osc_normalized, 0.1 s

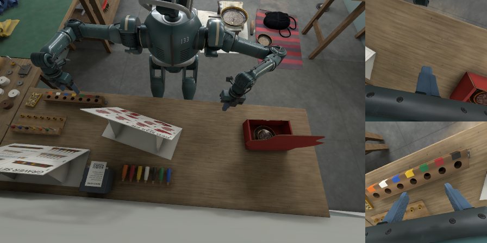R 300 -556 131, 9 -2 -100, 20 98 0, 77. L 380 286 127, 15 -16 -98, -1 99 -16, 0. Base. Camera 779 53 906, -38 1 -93, -2 100 2

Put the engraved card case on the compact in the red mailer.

[0.000, 0.000, 0.000, 0.000, 0.000, 0.000, -0.39, 0.000, 0.000, 0.000, 0.000, 0.000, 0.000, 1.00, -0.003, -0.104, 0.002]
